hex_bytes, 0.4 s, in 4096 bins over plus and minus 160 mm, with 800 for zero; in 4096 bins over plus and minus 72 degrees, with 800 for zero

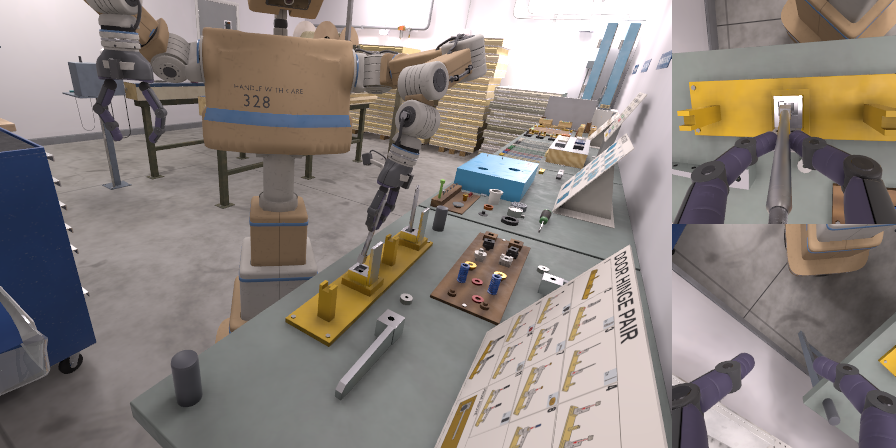R -378 164 700, 0 100 0, 100 0 7, 50, tips 0 -33 146, 0 33 147. L 112 326 713, -24 97 -4, 55 17 82, 7, tips 0 11 145, 0 -12 146. Base. Camera 1311, 3 42 91, 100 -8 0

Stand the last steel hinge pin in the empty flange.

8008008008008008009B08008008008008008007E481A8618118147E8FFF800800800800800800800800800
